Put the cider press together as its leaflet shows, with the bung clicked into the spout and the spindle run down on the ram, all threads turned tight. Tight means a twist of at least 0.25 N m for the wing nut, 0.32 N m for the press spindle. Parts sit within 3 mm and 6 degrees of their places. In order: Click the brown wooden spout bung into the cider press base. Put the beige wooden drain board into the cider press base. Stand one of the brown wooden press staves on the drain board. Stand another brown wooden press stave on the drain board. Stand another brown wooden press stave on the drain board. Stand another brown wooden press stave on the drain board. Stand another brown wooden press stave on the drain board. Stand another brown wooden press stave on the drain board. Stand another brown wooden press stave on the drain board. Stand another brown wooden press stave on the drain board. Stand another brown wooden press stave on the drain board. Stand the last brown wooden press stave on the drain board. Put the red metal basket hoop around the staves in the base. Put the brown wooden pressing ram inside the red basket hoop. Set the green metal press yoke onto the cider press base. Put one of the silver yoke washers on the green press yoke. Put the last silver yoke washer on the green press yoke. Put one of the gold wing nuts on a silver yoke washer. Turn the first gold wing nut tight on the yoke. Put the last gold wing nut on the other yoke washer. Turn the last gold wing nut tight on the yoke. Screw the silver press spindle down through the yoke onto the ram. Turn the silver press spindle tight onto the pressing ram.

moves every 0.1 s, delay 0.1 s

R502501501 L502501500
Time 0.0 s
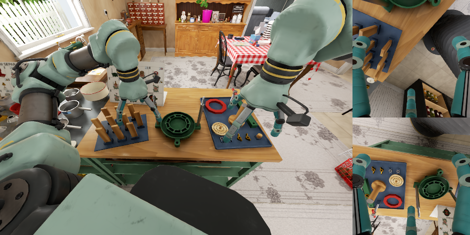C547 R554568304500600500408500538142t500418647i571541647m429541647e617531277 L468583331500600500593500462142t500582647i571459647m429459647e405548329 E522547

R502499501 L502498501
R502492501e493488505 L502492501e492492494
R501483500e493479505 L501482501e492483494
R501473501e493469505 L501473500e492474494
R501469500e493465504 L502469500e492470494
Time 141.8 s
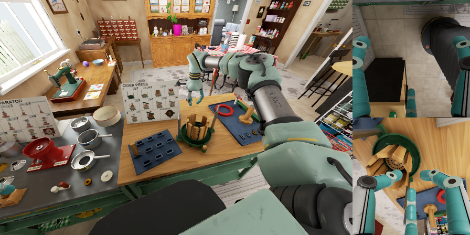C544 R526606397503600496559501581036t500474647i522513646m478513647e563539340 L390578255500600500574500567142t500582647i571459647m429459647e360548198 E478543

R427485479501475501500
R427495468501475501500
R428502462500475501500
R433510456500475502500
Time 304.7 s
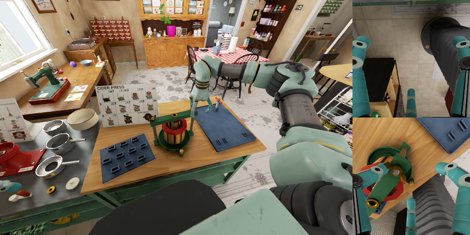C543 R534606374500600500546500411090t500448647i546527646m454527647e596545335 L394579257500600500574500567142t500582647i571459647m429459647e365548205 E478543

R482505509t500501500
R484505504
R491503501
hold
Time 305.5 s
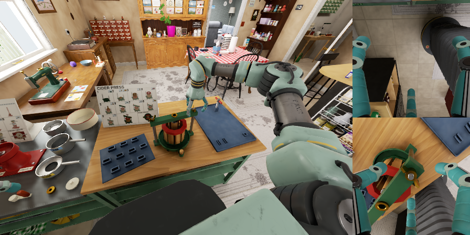C543 R529608379500600500546500411092t500445647i546527646m454527647e590545337 L394579256500600500574500567142t500582647i571459647m429459647e365548204 E478543

R501503501500508500500t500512500i489494500m510494500
R501503501500511500500t500512500i489494500m510494500
R501502500500512500500t500512500i490494500m511494500
R501501500t500512500i490494500m511494500
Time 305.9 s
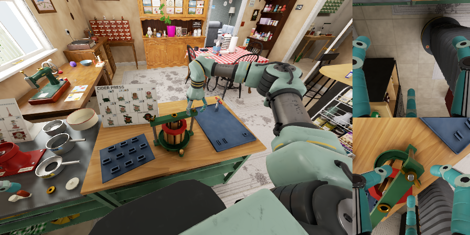C543 R529608379500600500540500408071t500456647i537522647m462522647e589546337 L394579257500600500574500567142t500582647i571459647m429459647e365548204 E478543

Rt500512500i490494500m511494500
Rt500512500i490494500m511494500
Rt500503500i498499500m502499500
Rt500509497i489494496m511493496
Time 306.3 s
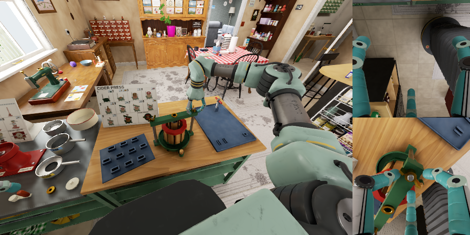C543 R529608379500600500534500406042t500472647i526515647m475515647e589546338 L394579256500600500574500567142t500582647i571459647m429459647e365548204 E478543

R501500500500504500500t500504500i497498500m504498500
R500500501500521500500i497498501
R499500503500540501500t500502500i498499500m503498499
R499501504500555501500t500513494i483490492m517490491
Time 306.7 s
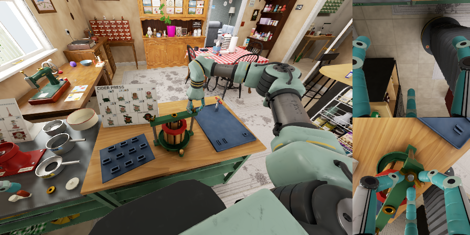C543 R529608379500600500528500404030t500478646i520512646m480511646e589546338 L394579256500600500574500567142t500582647i571459647m429459647e365548204 E478543

R500502505500561501500t500499500i500500501m499500500
R500501505500564500500
R501501505500564500500t500495502
R503502506500565500500t500496502i501502501
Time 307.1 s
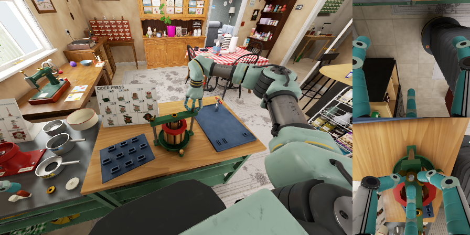C543 R528608381500600500464500407024t500480645i520510647m484509645e588549338 L394579256500600500574500567142t500582647i571459647m429459647e365548204 E478543

R504502506500563500500t500496502i499502500m499501501
R505502505500555500500
R505502503500545500500t500495502i495503499
R505502502500535501500i493503499
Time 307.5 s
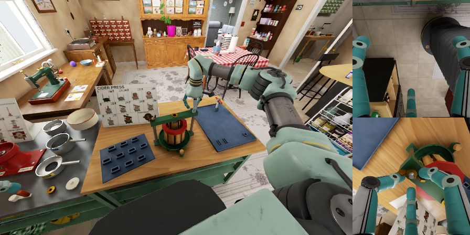C543 R528608383500600500412501452031t500479646i525509648m480511647e587551339 L394579256500600500574500567142t500582647i571459647m429459647e365548204 E478543

R505503500500527501500i492502498
R504503499500518500500t500494502i490502498
R504503497t500493502i487503497
Rt500492502i485503497
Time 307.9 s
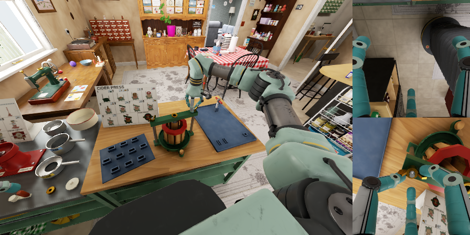C543 R528608384500600501401500483033t500480646i529508648m480511647e586552339 L394579256500600500574500567142t500582647i571459647m429459647e365548204 E478543

Ri483504497
Rt500491502i482504496
Ri480505496
R504502497500495501500t500484502i485508496m495503500
